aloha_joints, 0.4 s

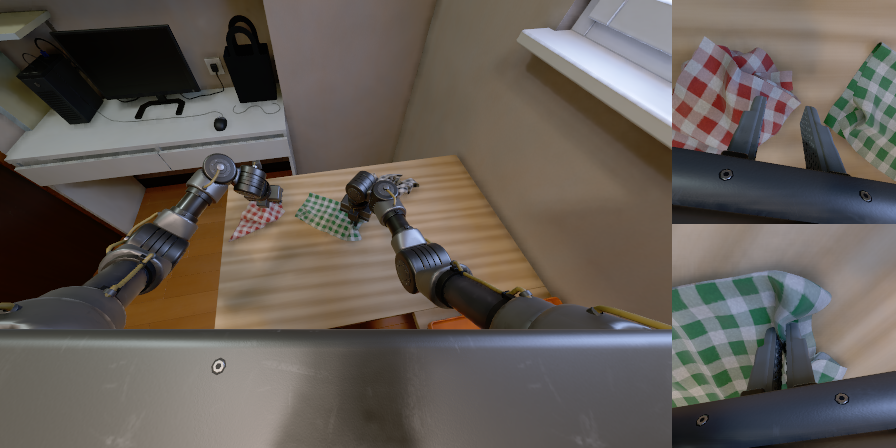R joints 34 -9 -12 55 -38 -88 80, 579 -71 14, 2 2 -100, -44 -90 -3, 6. L joints 42 23 -37 79 -72 -58 100, 624 230 90, 40 -2 -91, -6 -100 -1, 33. Torso joints 839. Base. Head 0 58. Camera 118 0 740, 53 0 -85, 0 -100 0
[0.727, 0.407, -0.645, 1.379, -1.265, -1.019, 1.738, 0.30, 0.597, -0.148, -0.216, 0.961, -0.670, -1.544, 1.390, 0.06, 0.839, 0.000, 0.000, 0.000, 0.000, 1.014]

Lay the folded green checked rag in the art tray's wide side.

[0.728, 0.407, -0.644, 1.380, -1.269, -1.019, 1.741, 0.30, 0.608, -0.185, -0.154, 1.016, -0.747, -1.627, 1.436, 0.03, 0.838, 0.000, 0.000, 0.000, 0.000, 1.013]
